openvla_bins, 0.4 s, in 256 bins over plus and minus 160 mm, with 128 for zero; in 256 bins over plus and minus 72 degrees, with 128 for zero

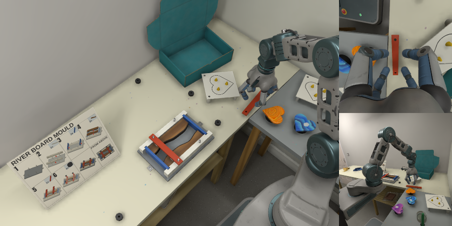R 345 -69 1218, 1 56 83, -9 -83 56, 54, tips 0 -37 157, 37 0 157, 0 36 157, -37 0 158. Base. Camera 1049, -1 -56 -83

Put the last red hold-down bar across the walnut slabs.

129 140 147 129 128 127 87 128 128 128 128 128 128 128 128 128 128 128 128 128 128 128
